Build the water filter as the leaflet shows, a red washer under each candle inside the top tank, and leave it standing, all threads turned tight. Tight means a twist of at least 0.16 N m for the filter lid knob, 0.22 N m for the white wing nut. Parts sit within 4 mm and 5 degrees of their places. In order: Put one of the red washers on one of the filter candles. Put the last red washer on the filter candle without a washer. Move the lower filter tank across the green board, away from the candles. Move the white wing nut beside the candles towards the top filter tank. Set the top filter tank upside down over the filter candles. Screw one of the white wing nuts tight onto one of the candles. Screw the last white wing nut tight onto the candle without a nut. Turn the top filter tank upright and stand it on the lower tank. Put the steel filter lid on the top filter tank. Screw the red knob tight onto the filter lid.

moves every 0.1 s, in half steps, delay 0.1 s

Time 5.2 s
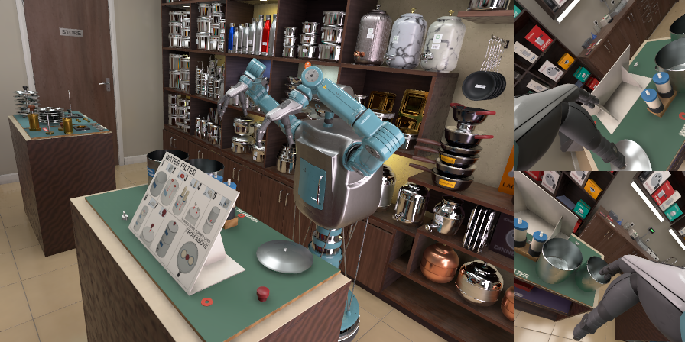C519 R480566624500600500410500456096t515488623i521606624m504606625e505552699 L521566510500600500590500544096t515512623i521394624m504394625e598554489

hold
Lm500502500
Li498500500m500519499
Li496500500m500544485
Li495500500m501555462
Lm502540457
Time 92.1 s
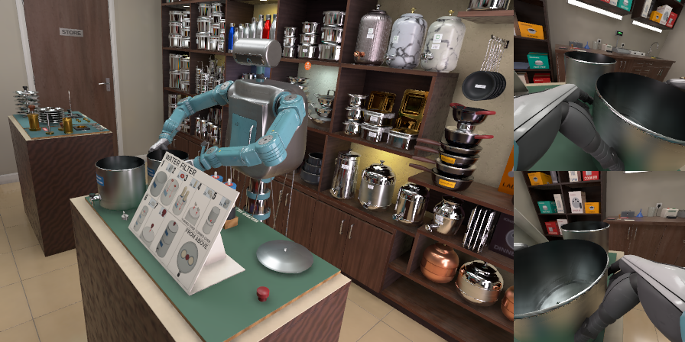C519 R400632620540575447419501441077t512484621i514609622m506543575e408581731 L422632591454565561580500560079t511517621i513391622m507456574e519580535

Rt507508503i504495503 Lt509490504i504507503
R506496492t507508503i504494503 L495496509t509489504
R508492493t508509503i504493503 L494492511t510488504i504508503
R508488493t508510503i504492503 L494488511t510487504i504509503
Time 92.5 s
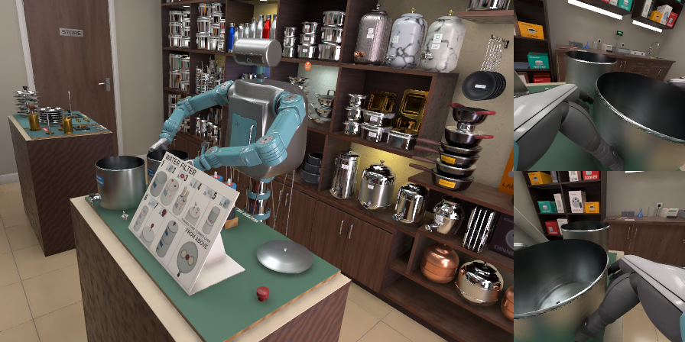C519 R400631620540575447419501441077t512484622i514609622m506544574e408581731 L422632591454565561580500560078t512516621i515391622m507456574e520580535

R509482491t509510504i504491504 L496480512t510487504i503510504
R509464491t510510503i504489504 L496464512t511486504i503511504
R509446491 L496446512i503512505
R511428492t511511504i504488505m500499500e489468503 L496426512t511486505i503513505
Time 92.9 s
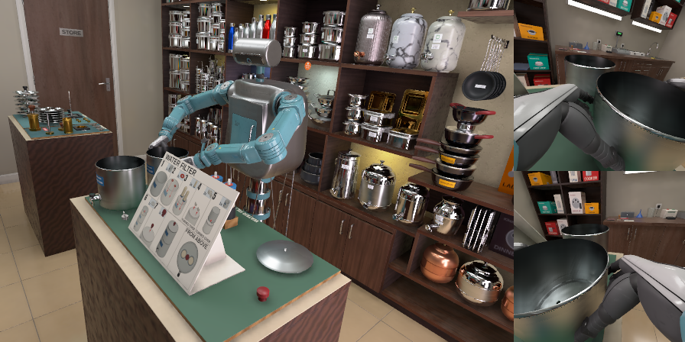C519 R400627620539575447419501441077t512485622i515610622m506544574e408579731 L422627591454565561580500560077t513515622i516390622m507456574e519578535

R513416493t511512504i504487505 L498414512t511485505i502514505
R514410494t511513504i504486505 L500410516t511484505i502514505e488438489
R516412495i504486505 L501412519t512483505
R518426496t512515504i504486505 L503426520t512482505i503514504
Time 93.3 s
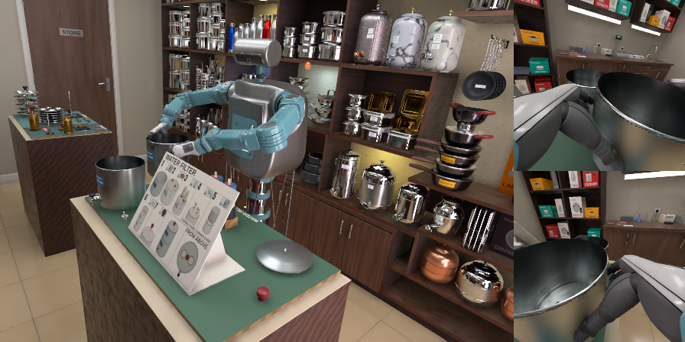C519 R401610620539575447419501441077t513484622i515608623m506543574e406572733 L422610591454565561580500560078t513516621i515392623m507456574e519567532

R517442498 L501442519i503515505
R516466495t512515504i504485505 L500466516t513481506
Li503516505
Rt512514504 Li503516505
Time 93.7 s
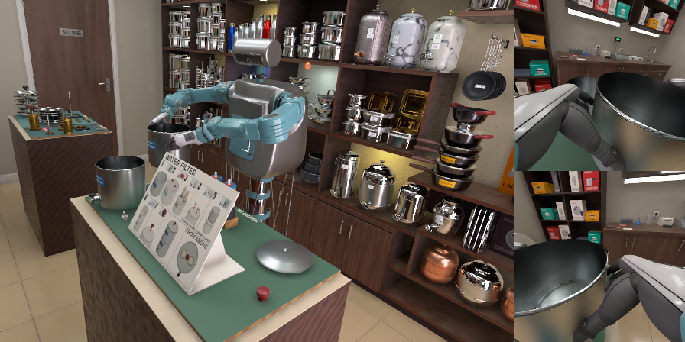C519 R401601621539575447419501441077t514483621i515607623m506543574e406567735 L424601592454565561580500560078t514517621i515392623m507456574e519560530

Rt512514504i504485505 Li503516505
Rt512513504 L495496513t512479506i503516505
Rt511512504i504484505 Li503517505 B500501500
Rt511512504 Lt512478506 B500502500
Rt511512503 Lt512477507 B500504501
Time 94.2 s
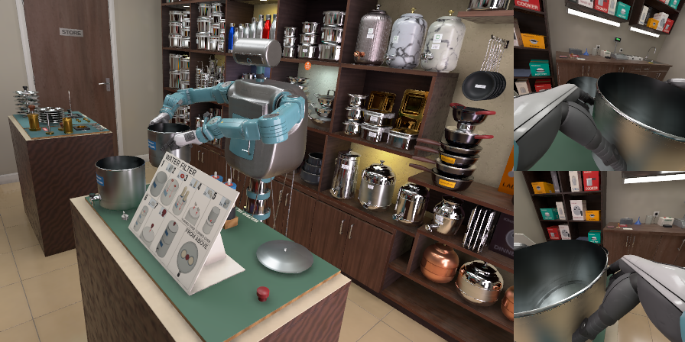C519 R401601621539575447419501441078t514482621i515606624m506543574e406567735 L424601592454565561580500560078t515518621i515394623m507456574e520560530

Lt512475507 B500505502
Lt512474507i504517505 B500506502
Rt512511503 Lt512474507 B500507502
Rt512510502 Lt513473507 B500508502
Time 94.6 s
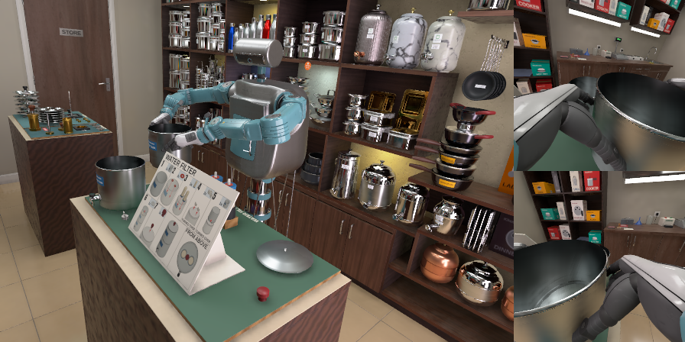C519 R403601619539575447419500441077t515483621i515606623m506543574e407567733 L425601590454565561580500560077t515517621i515393623m507456574e521560528

Rt512509502i504484505 Lt513472507 B499508502
Lt513471506 B499509502
Rt510509502 Li504519505 B500510503
Rt509509502i504483505 Lt513470506 B500510503
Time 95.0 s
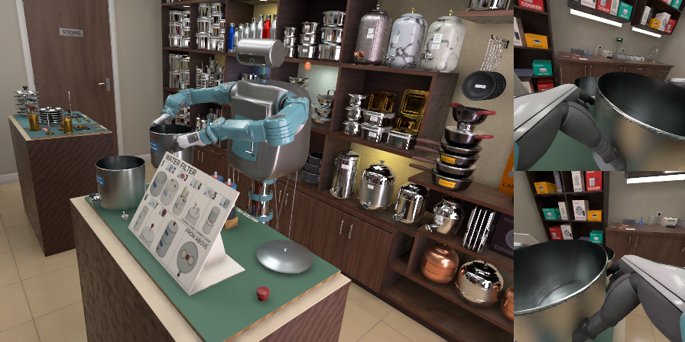C519 R405601616540575447420500440077t515483621i515607623m506543574e409567729 L428601586454565561580500560077t515516621i515393623m507456574e525559526

Rt507509502 Lt512469506 B500510503
Rt504509502 Li503521506 B500510503
Rt506510502 Lt512469506 B500510503
Rt501511503i505483505 Lt512469505i503522506 B500510502
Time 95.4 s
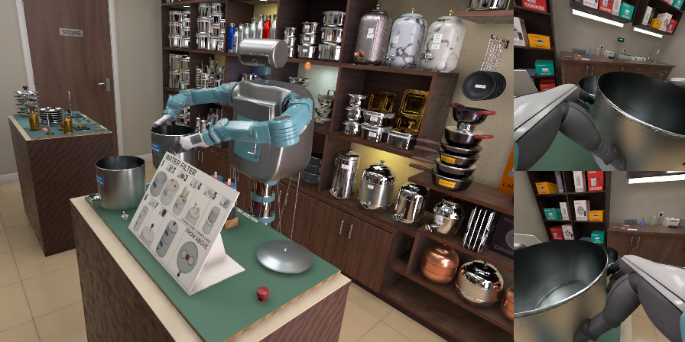C519 R408601611540575447420500440078t513482620i515606623m506543574e411567724 L432601582454565561579500561076t516515622i516392623m507456574e529559522

Rt506510503m500501500 Lt512468506 B500509502
Rt505510503i505482505 Lt511467505 B500507502
Rt509510504i505482505 Li503520505 B499506502
B499506502
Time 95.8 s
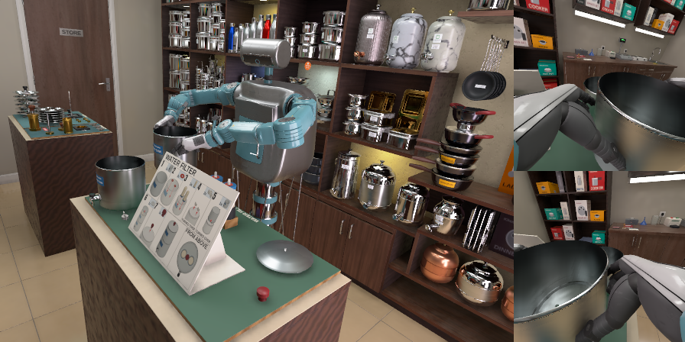C519 R411601607540575447420500440078t510482619i515606623m506544574e413567721 L435601578453565560579500562073t515514623i516395624m507456574e532560519

Rt509510504 Li503519505 B500505501
B500503501
Rm500500501
B500501500
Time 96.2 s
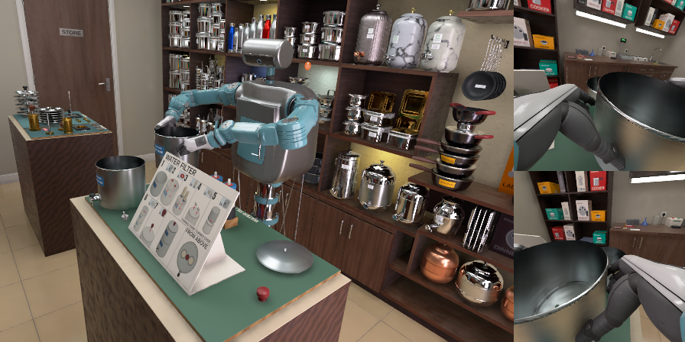C519 R413601605540575448420500440078t510482619i515606623m506544574e414567719 L436601576453565560578500562072t515513623i516395624m507456574e534560518

Ri505481505 Lt512471505
Lt512472505 B500503501
B500504501
Rt509511504 Lt512473505 B500505501
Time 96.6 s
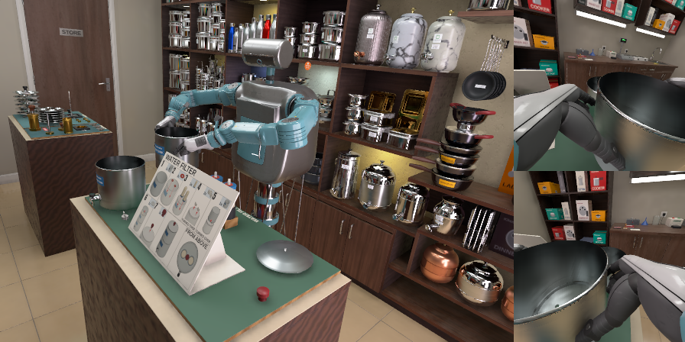C519 R413601605540575448420500439078t510482619i515606624m506544574e414567718 L437601576453565560578500562073t515513623i516395624m507456574e535560517

B500506502
Rm500500501 Lt513473505 B500508502
Li503517504 B500509502
Li502517504 B500509503
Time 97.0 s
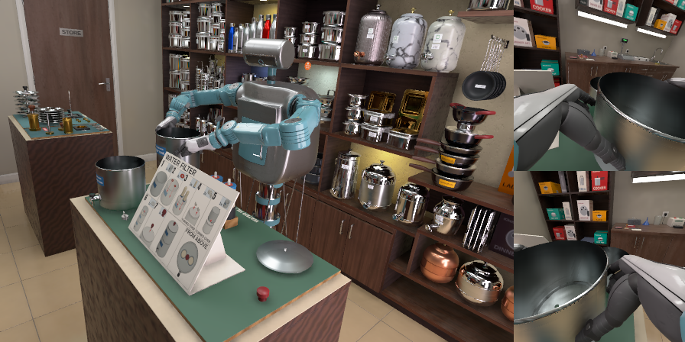C519 R415601602541575448421500439078t510482619i515606624m506544574e416567715 L439601574452565559578500563073t515514622i516396624m507456574e537560515

B500510503
Rt509512505 B500510503
Lt512473505i503514503 B499510503
B499510503
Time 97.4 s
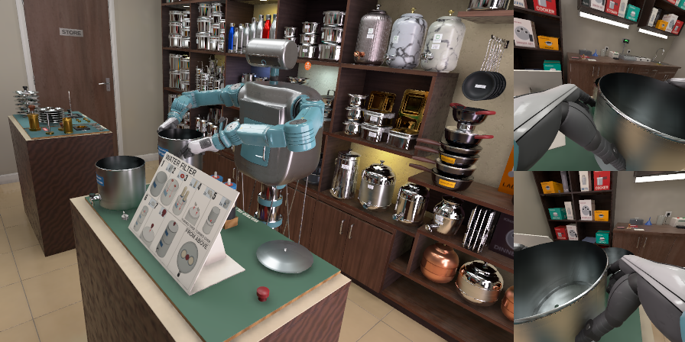C519 R418601598541575448421501438078t510482619i515606624m506543574e418567711 L442601569452565559577500563073t515514622i515397625m507456574e541560512

Rm500500501 Li504513503 B500510502
Rt509513505 Li504512503 B500509502
Lt513474506i504511503 B500508502
Li504510502 B500508502
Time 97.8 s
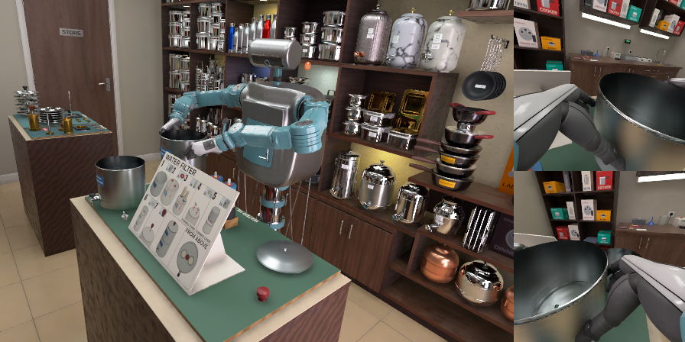C519 R421601594542575449422501437078t510482620i515606624m506543574e420567707 L445601565451565558577500564073t515514622i515397625m507456574e545560509

Li504509502 B500507502
Li503508502 B500506502
Rt509513504i505481505 Li503507502 B500504501
Rt509512503 Lt513475505i503506501 B500503501
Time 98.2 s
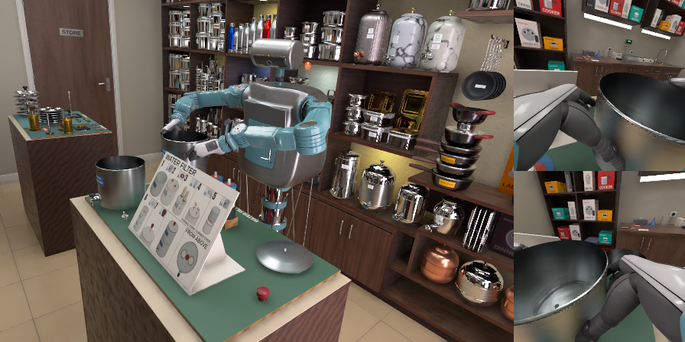C519 R424601590542575449422501437077t510482620i515606624m506543575e422567704 L448601562451565558576500565073t514514622i515397624m507456574e547560506

Rt510510502
Lt514476505i504506502
Rt509507501 Li503506501 B500502500
Ri504478506 Li504505501 B500505501
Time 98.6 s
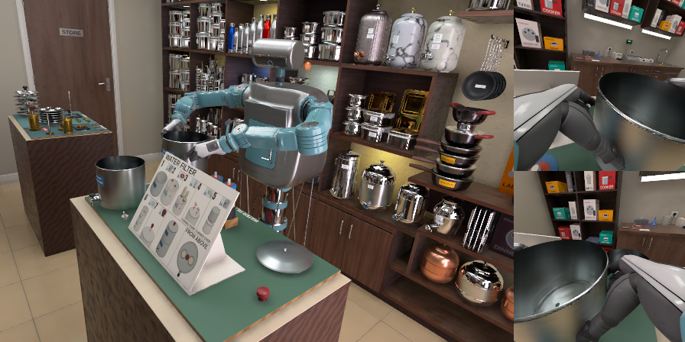C519 R424601590542575449423501437076t510485621i516608623m506543575e422567703 L449601561451565558576500565072t514512623i515395624m507456574e548560506

Rt509507502i504477506m500500499 Lt514477504 B499507502
Rt509508502 Li504505501 B499508502
Ri504477506 Lt515477504 B500509502
Rt510509503i504477506 Li503504501 B500509503
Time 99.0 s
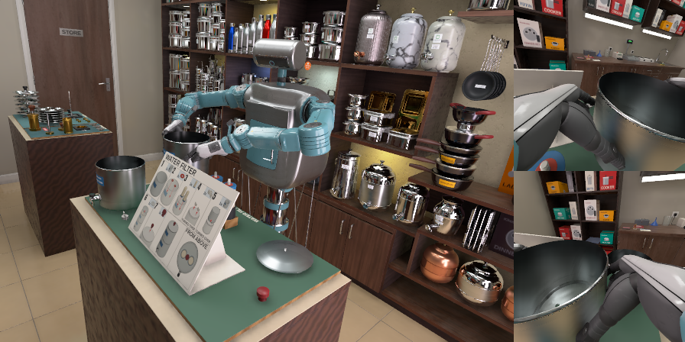C519 R426601587542575449423501437076t510484620i516607623m506543574e424567701 L451601559451565558576500565072t515512623i516394623m507456574e551560504

Rt510510503i504476505 Li503504501 B500509503
Li503504501 B500508502
Rt510511504 Li503504501 B500507502
Rt510511504i504475506 Lt515478504i503504501 B500505502
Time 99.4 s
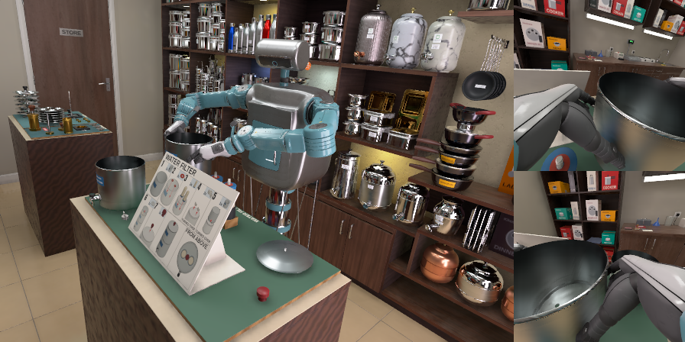C519 R429601583543575450423500436076t510484620i516607623m506543574e426567697 L454601556450565558576500565072t515512623i516393623m507456574e554559501

Rt511512504 Li503503501 B500503501
Rt511513504i504475506 Li503503501
Rt511514504 Lt515479504i503503501
Rt511513504i504475506 Li503503501
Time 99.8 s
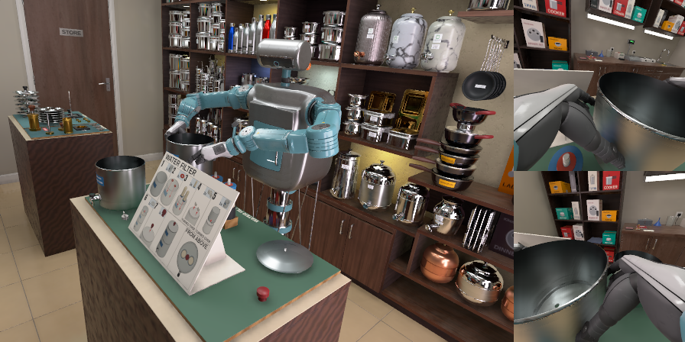C519 R430601582543575450423500436076t510484621i515607623m506543574e427567695 L455601554450565558576500565072t515512623i516393623m507456574e556559500

Ri504474506 Li503503501
Lt515480504i503502500
Rt512513504
Ri504475505 Lt515481504
hold
Li502501500
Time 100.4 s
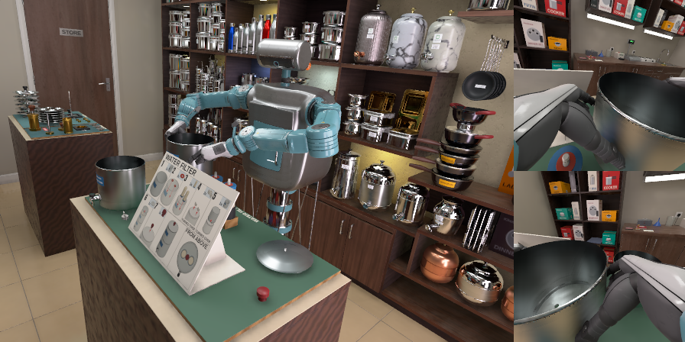C519 R430601582543575450423500436077t510483620i515605624m506543574e427567695 L455601554450565558576500565073t515512623i516393623m507456574e556559500

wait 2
Lt516482504
Li503501500
Ri504474506 Li503501500
Li503500500
Rt512512503
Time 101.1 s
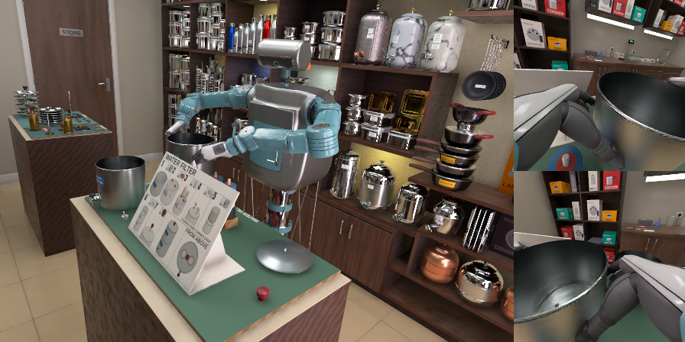C519 R430601582543575450424500435076t510484621i515607623m506543574e427567695 L455601554450565558576500565073t515512623i515393623m507456574e556559500

Ri504474505
Rt511511503i504474505 Lt517483504i503500500
hold
Rt511508502
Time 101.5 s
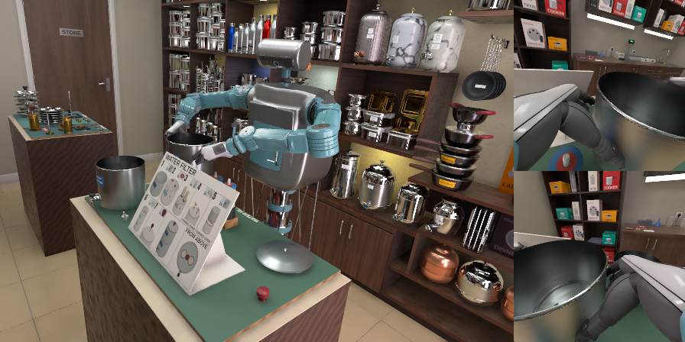C519 R430601582543575450424500436074t511486622i515606624m506543574e427567695 L455601554450565558576500565073t515512623i515392623m507456574e556559500

hold
R519486490496496500500t511507501 L493484512501498503500t516484503
R519464490490496502500t511506501 L493464512500498509500t516485503
R519438490484494505500 L493438512497498519500
R517416489475492509500 L494414511493496526500e503492499
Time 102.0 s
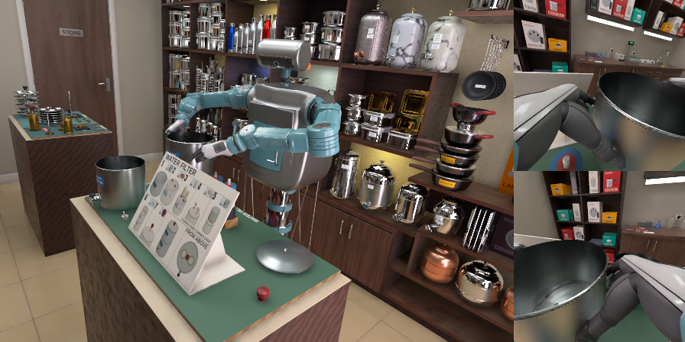C519 R430598582542575448424498435074t511485621i515605624m506543574e427566696 L455598554449564558576502565073t516512623i515392623m507456574e557559500

R516404488469492511500t509507501 L494404511492496532500e506490497
R516408486466490513500 L494406508492496536500i504500500e505502498
R515420485466488513500t509507502i505475505 L492418507491498538500t514485503e505512498
R516430483465488515500t509508502 L491428504490500540500
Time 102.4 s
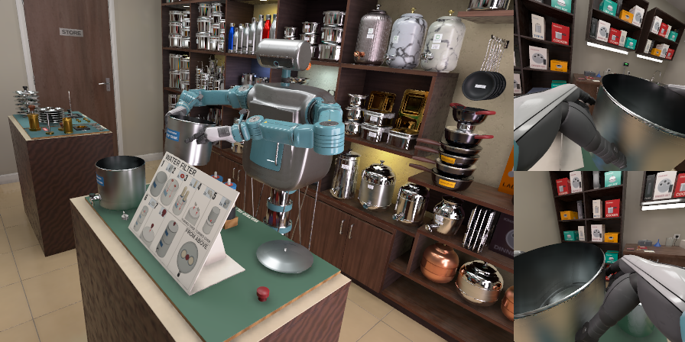C519 R429580581537568436427479435075t511485620i515605624m506543574e428562700 L455580554436555553573521565074t517513623i515392623m507456574e561557499

R515438481465488515500t509509503 L491436504488500539500t513483504
R517448482465486515500 L494444503489500537500
R518454480465484515500t509510503 L495450502489502537500t512482504
R518458480465484515500i506476505 L493456501487502536500
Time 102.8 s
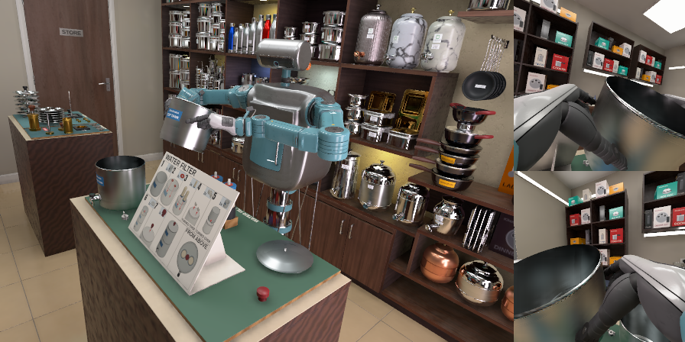C519 R428566578534555424435456438075t511484620i515605624m506543574e429562702 L455567552424541549564545562076t517515622i516392623m507456574e564562499

R518462478465482515500t510511503 L494460499487502536500t512480505i502500500e499538506
R518468478466482516500t510511504 L496464500487504536500t511479505
R519472476466482516500 L496468500486506535500t511478505
R519476476466482516500t509512504 L497472501486506535500
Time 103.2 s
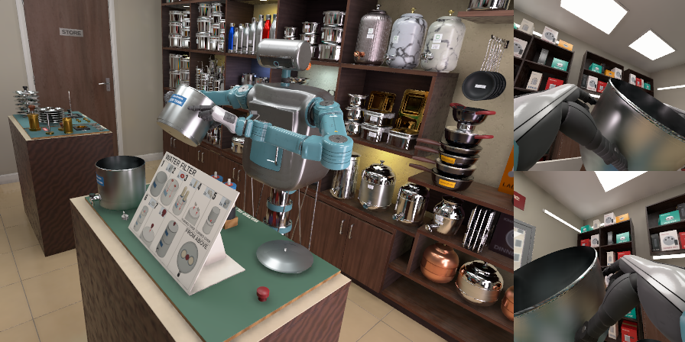C519 R428558576536541416447435445075t512484621i516605624m506543574e428565700 L456559550417527549553566554077t517516622i516392623m507456574e568569499

R522480475466482516500 L498474499484506534500t510476506i501500500e495570522
R522484475466482516500 L497476501485508533500t509476506e491590534
R524486476469482515500i504477505 L498478504486510531500t507475506e484608551
R526490477475484514500i504478505 L496484503488506527500i500500499e474620570
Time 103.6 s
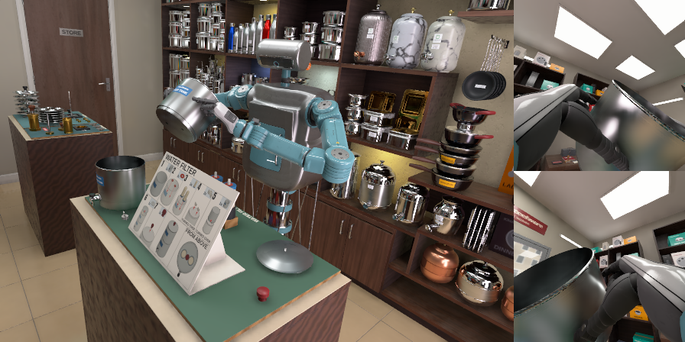C519 R429553572541526413460419457075t513483621i516604624m506543574e427570694 L457553548416515551540582540077t519516621i516392623m507456574e571582503

R526492477477486513500 L494484508488506523500t505474506e449640604
R526494477477486513500 L492492498490504519500i500501500e430644640
R528494477474484515500t508512503 L495500488488502523500t504472507i501501500
R530494473470482518500i504479505 L499498488485506528500t502471506
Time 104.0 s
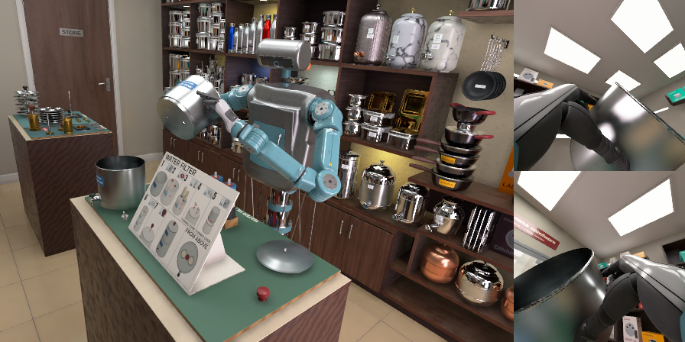C519 R430551570546516413471410468075t513484621i516604624m506543574e425573688 L459550546417510555529591528079t520517621i516391622m507456574e565608522

R530496473469482520500t506511503i504480505 L503492495481510531500t502471506i501502500
R530496473468482522500t505510502i503481504 L504490497480510530500t502472506e451508533
R530500473471482521500 L504490500478510529500t502472506i500503501e463494510
R531502471471482521500t504509501i502483504 L504492500478510529500t502471506i501504501e469486495
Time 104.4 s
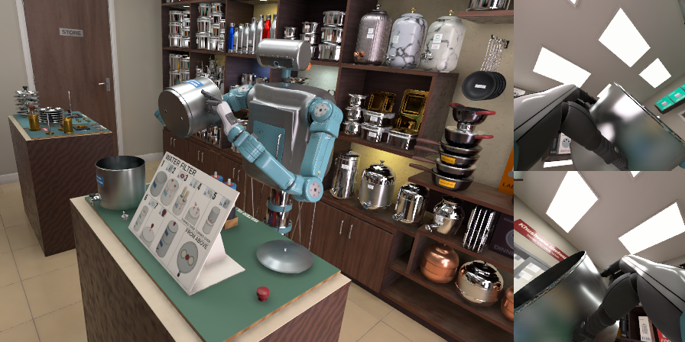C519 R433549567554506416487402485074t516484622i517602625m506543574e423577677 L461550542420504559514598512077t518515622i516390622m507456574e555615535

R533502472472484523500t504508501 L505494498476512528500t501471506i501504501e469484490
R534504470472484523500t504507501i502484504 L508496498475512525500t501470506i501504501
R533506472472484523500t503508502i501484504 L507494499475512525500t500470505i501505501
R535508473473484524500t501509502i501485503 L509496500474512527500t499471506i501506502
